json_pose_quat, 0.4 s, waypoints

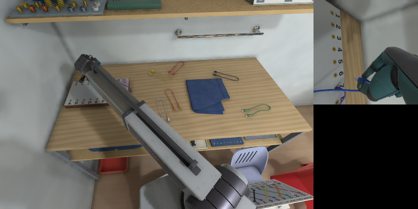R 764 456 985, 32 -40 -86, 79 62 0, 0, tips 17 40 122, 16 62 122, 7 33 73, -8 29 65, -17 30 58. Base. Head -5 53. Camera 28 167 1606, 60 -5 -80, -8 -100 0
{"arm": {"position": [0.764, 0.456, 0.985], "rotation": [0.238, 0.421, 0.868, -0.116], "gripper": 0.000, "thumb": [0.017, 0.040, 0.122], "index": [0.016, 0.062, 0.122], "middle": [0.007, 0.033, 0.073], "ring": [-0.008, 0.029, 0.065], "little": [-0.017, 0.030, 0.058]}, "base": [0.000, 0.000, 0.000], "head": [-0.081, 0.929]}

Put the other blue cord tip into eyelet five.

{"arm": {"position": [0.789, 0.490, 0.948], "rotation": [0.339, 0.330, 0.869, -0.145], "thumb": [0.018, 0.052, 0.117], "index": [0.016, 0.054, 0.120], "middle": [0.007, 0.032, 0.071], "ring": [-0.008, 0.029, 0.064], "little": [-0.016, 0.031, 0.058]}}
